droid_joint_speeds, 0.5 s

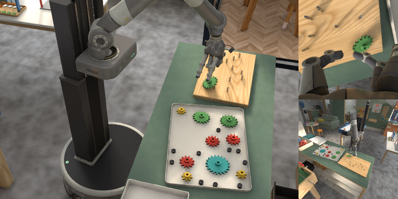R joints -24 41 19 100 -41 46 149, 529 344 105, 11 -3 -99, -19 -98 0, 26, tips 0 -26 158, 30 124 157, 0 23 160, -30 124 157. Torso joints 794. Base. Camera 950 -1252 1350, -34 66 -67, 89 46 0

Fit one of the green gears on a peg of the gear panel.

[-0.12, -0.26, -0.26, 0.55, -0.33, -0.81, 0.27, 0.82, 0.000, 0.000, 0.000, 0.000, 0.000, 0.000, 0.000, 0.000, 0.000, 0.000, 0.000, 0.000, 0.000, 0.000, 0.000, 0.000]
